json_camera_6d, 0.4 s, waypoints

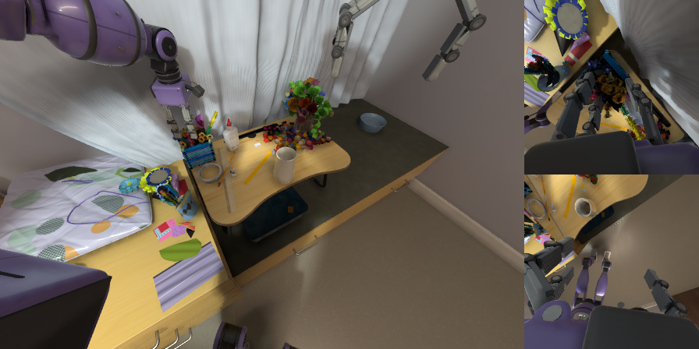R 191 -164 292, 0 63 77, 96 21 -17, 128. L -262 -168 632, -3 61 79, 1 -79 61, 54. Camera 1240, 0 -63 -77
{"right": {"position": [0.191, -0.164, 0.292], "rotation": [0.271, -0.745, 0.609, 0.963, 0.209, -0.172], "gripper": 0.128}, "left": {"position": [-0.262, -0.168, 0.632], "rotation": [-0.999, -0.025, -0.023, 0.006, -0.793, 0.609], "gripper": 0.054}}

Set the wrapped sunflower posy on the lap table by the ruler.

{"right": {"position": [0.191, -0.164, 0.292], "rotation": [0.271, -0.745, 0.610, 0.963, 0.209, -0.172], "gripper": 0.128}, "left": {"position": [-0.262, -0.164, 0.637], "rotation": [-0.999, -0.025, -0.023, 0.005, -0.793, 0.609], "gripper": 0.038}}
